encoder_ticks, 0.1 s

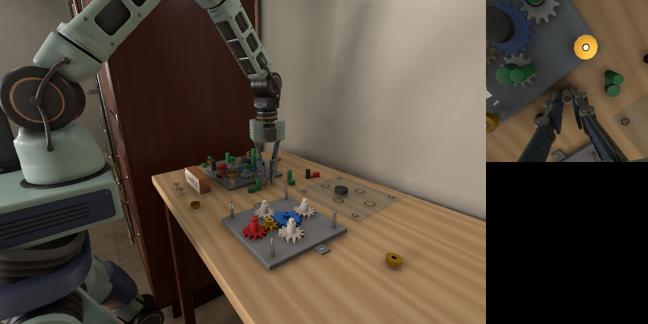R joints 11 40 13 102 -14 39 -55, 529 -15 29, 0 -1 -100, 90 -44 1, 16. Torso joints 395. Base. Camera 61 -583 332, 52 79 -32, 82 -56 -4
2174,2508,2191,3211,1891,2488,1426,16,395,0,0,2048

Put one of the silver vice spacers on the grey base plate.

2178,2486,2195,3211,1899,2509,1425,9,395,0,0,2048
